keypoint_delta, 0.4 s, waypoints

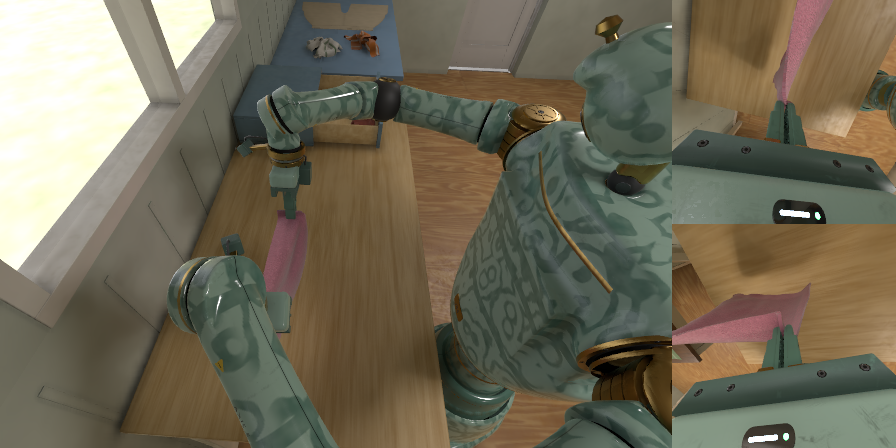R -86 515 454, -1 98 -21, 6 21 98, 3. L -108 497 203, 1 97 26, 100 -2 1, 3. Base. Camera 813, 1 77 63, 100 -2 0

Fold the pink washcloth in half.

R513522500500502504500500495 L512522498506501500497501500 B500500500
